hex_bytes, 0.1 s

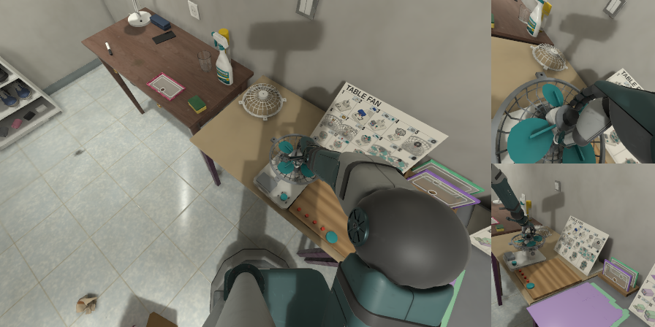R 211 704 364, -6 100 4, 27 -2 96, 59, tips 15 10 124, 21 84 126, 4 84 125. Base. Head 90 65. Camera 884, 0 91 42, 100 0 0

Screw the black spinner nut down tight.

80080080080080080097E8018138008007E18008007E9800800800800800800
